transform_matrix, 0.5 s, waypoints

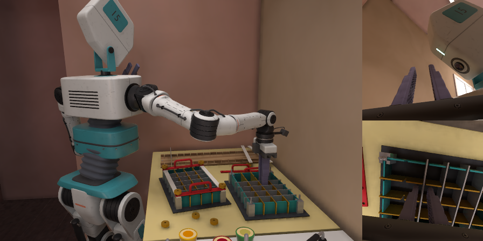R 216 -661 868, 0 0 -100, -84 -55 0, 20. L 233 -27 1330, -14 -65 74, -92 36 14, 30. Base. Camera -838 -883 1347, 85 48 -21, 48 -87 -3
right matrix: 0.549 -0.836 0.000 0.216 -0.836 -0.549 -0.001 -0.661 0.001 0.000 -1.000 0.868; gripper: 0.020
left matrix: 0.356 -0.923 -0.143 0.233 0.668 0.359 -0.652 -0.027 0.653 0.137 0.745 1.330; gripper: 0.030
base: 0.000 0.000 0.000

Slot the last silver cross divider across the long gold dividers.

right matrix: 0.729 -0.685 -0.001 0.237 -0.685 -0.729 0.001 -0.591 -0.001 0.000 -1.000 0.916
left matrix: 0.356 -0.923 -0.143 0.233 0.668 0.359 -0.652 -0.026 0.653 0.136 0.745 1.330
